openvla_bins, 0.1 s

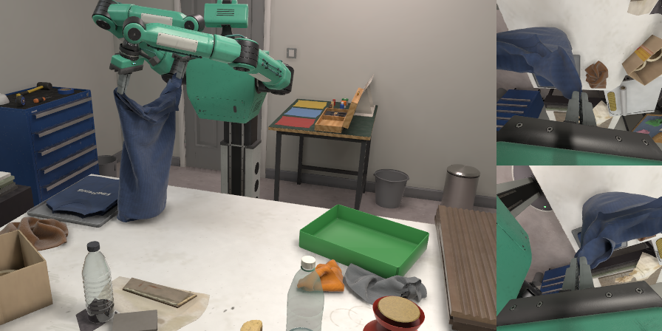R -270 -359 1836, -31 81 49, -46 32 -83, 4. L -424 -255 1554, -32 82 48, -45 31 -83, 3. Base. Camera 1687, 2 -94 -35

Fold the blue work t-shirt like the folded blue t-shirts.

128 120 125 128 128 128 3 128 121 125 128 128 128 3 128 128 128
